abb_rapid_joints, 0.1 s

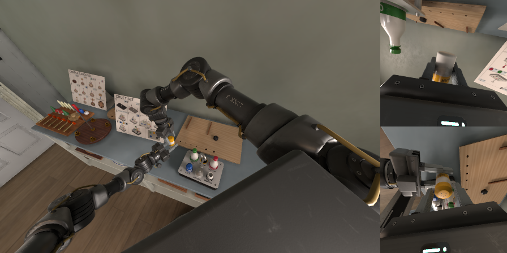R joints 91 -1 -129 67 -66 21 -66, 553 -126 204, -16 -15 -98, 70 -72 0, 53. L joints 45 6 -100 54 20 19 57, 557 -136 144, 35 -93 -13, 94 35 0, 36. Torso joints 898. Base. Camera 120 -34 820, 58 -29 -76, -45 -89 0
T_ROB_R: MoveAbsJ [91.5,-0.7,-128.7,66.7,-66.0,21.1,-65.9], vmax, fine, tool0;
T_ROB_R: g_MoveTo 52.6;
T_ROB_L: MoveAbsJ [45.1,5.6,-100.2,54.4,19.7,19.1,57.4], vmax, fine, tool0;
T_ROB_L: g_MoveTo 35.8;
Set_torso [897.8];
Set_base [0.0,0.0,0.0];

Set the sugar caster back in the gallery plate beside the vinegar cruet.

T_ROB_R: MoveAbsJ [93.1,-1.9,-130.1,72.0,-65.5,15.2,-88.7], vmax, fine, tool0;
T_ROB_L: MoveAbsJ [45.3,5.9,-99.6,55.4,19.1,18.5,57.0], vmax, fine, tool0;
T_ROB_L: g_MoveTo 26.2;
Set_torso [893.7];
